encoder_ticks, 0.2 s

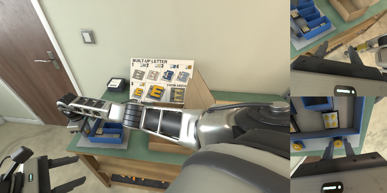R joints 58 -5 -51 43 -141 91 162, 546 -21 28, 0 0 -100, -82 57 0, 32. L joints 47 54 -68 125 -93 48 -33, 329 36 139, 0 -76 -65, -100 0 0, 64. Torso joints 462. Base. Head -39 39. Camera 106 -54 526, 60 -49 -63, -63 -77 0
2710,1993,1465,2541,448,3079,3887,32,2586,2658,1275,3472,993,2594,1669,64,462,0,0,2048,1602,2493

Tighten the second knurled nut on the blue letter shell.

2712,1993,1462,2539,450,3078,3874,39,2585,2659,1275,3472,993,2594,1669,64,462,0,0,2048,1602,2493
